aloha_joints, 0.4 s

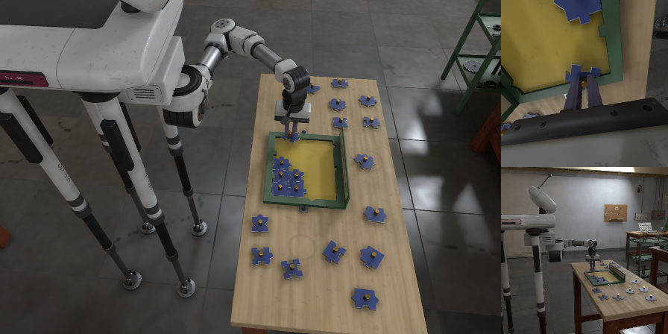R joints -83 94 81 135 82 94 40, 565 91 48, 1 1 -100, -100 4 -1, 11. Torso joints 584. Base. Camera 510 -759 916, -6 62 -78, 100 9 0
[-1.451, 1.633, 1.414, 2.358, 1.428, 1.640, 0.697, 0.10, 0.584, 0.000, 0.000, 0.000]

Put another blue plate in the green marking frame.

[-1.341, 1.681, 1.422, 2.461, 1.386, 1.577, 0.074, 0.00, 0.584, 0.000, 0.000, 0.000]
